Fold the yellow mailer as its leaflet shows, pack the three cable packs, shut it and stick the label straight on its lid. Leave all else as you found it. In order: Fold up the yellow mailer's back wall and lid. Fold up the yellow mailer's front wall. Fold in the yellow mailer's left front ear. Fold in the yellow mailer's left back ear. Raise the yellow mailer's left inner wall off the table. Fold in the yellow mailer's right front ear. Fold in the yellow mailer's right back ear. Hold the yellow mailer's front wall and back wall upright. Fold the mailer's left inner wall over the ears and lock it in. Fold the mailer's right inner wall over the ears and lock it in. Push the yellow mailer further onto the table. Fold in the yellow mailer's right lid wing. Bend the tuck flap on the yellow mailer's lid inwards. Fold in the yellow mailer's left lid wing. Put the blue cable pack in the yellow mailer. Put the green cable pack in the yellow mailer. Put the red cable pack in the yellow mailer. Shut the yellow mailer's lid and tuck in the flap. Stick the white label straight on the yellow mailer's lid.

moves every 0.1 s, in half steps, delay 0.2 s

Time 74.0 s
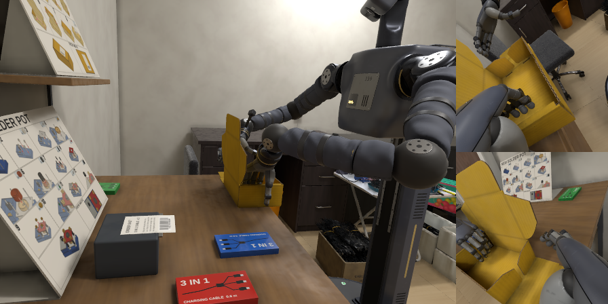C513 R522567529538556426411500454096t515465607i521629609m504630609r487630605l469625584e589525620 L532579460500600498523498403070t515495624i521411626m504411625r487411621l472409608e593531384

Rt501513507i500489506
Rt501507503i500495502m500492504r500489506
Rt499503501r500495503l500496503
Rl500496503
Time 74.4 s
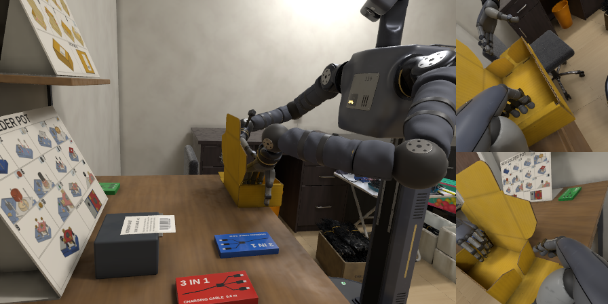C513 R522567529538556426411500454096t516485622i521607623m504610624r488612619l471611597e589525620 L532579460500600498523498403070t515495624i521411626m504411625r487411621l472409608e593531384

R504502507500500508500t499509501i500488501m500491500r500489501l501490506 L498500500
R508506519499498523500t500517501i500483501m500488500r500487500l501489506 L497500503
R514510525499498533500t500517501i500484501m500488500r500488500l501491505 L495500505
R515512529498498535500t500513500i500487500m500488500r500488500l500494503 L493500506
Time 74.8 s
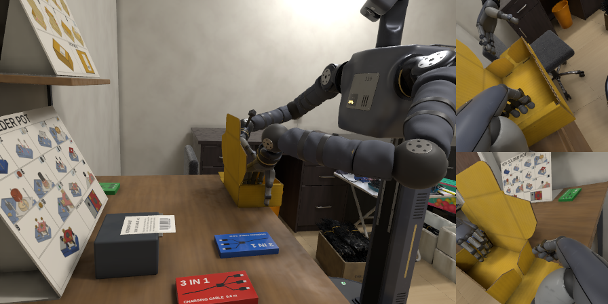C513 R522567530537557426411498454096t515490623i521603624m504605625r488605622l471605602e590525620 L532579460500600498523498403070t515495624i521411626m504411625r487411621l472409608e593531384

R515512529498496535500t500513500i500486500m500488500r500488500l500494503 L493500506
R513512528500496535500t500512500i500487500m500488500r500488500l500491503 L494500508
R513512528500498537500t500512500i500493500m500488500r500488500l500489502 L493500506500498500500
R515512529498498537500t500508500i500495500m500488500r500488500l500487501 L493502506
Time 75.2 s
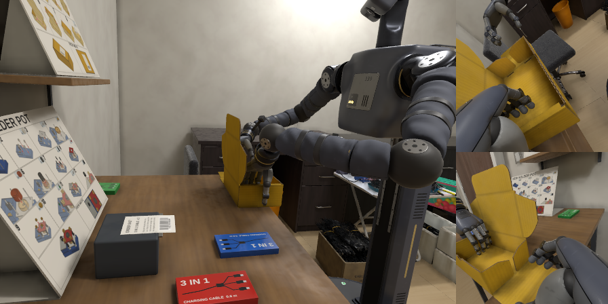C513 R524570535524563426415477453066t515507624i521585625m504591625r488590622l472595607e600528621 L531579461500600498523498403070t515495624i521411626m504411625r487411621l472409608e592531385

R517514529498498535500t500502500m500495500r500495500l500489500e552536478 L493502506
R518518527500500535500t500501500m500495500r500496500l500496500 L495500505e492494502
R524524525499504533500m499500500l500496500 L495500503
R536532522499508531500t500505500i500497500m500498500 L497500503
